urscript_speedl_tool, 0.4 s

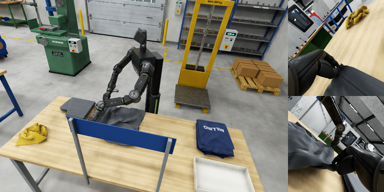R -312 1071 1338, -11 82 -56, -18 -57 -80, 0, tips 13 39 102, 17 49 106, 3 47 104, -11 43 102, -23 44 92. L -379 1070 1014, -5 100 -7, 64 8 76, 0, tips 13 -38 102, 17 -49 106, 3 -46 104, -11 -42 102, -23 -44 92. Base. Camera 1155, 4 58 81, 100 -7 0

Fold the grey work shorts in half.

speedl(in_tool([0.011, 0.004, -0.001, 0.00, -0.01, -0.01]), a=5) # right
rq_move(255) # right
set_thumb([0.000, 0.000, 0.000]) # right
set_index([0.000, 0.000, 0.000]) # right
set_middle([0.000, 0.000, 0.000]) # right
set_ring([0.000, 0.000, 0.000]) # right
set_little([0.000, 0.000, 0.000]) # right
speedl(in_tool([-0.011, 0.003, -0.002, 0.01, 0.01, 0.00]), a=5) # left
rq_move(255) # left
set_thumb([0.000, 0.000, 0.000]) # left
set_index([0.000, 0.000, 0.000]) # left
set_middle([0.000, 0.000, 0.000]) # left
set_ring([0.000, 0.000, 0.000]) # left
set_little([0.000, 0.000, 0.000]) # left
set_base([-0.004, 0.001, 0.003])
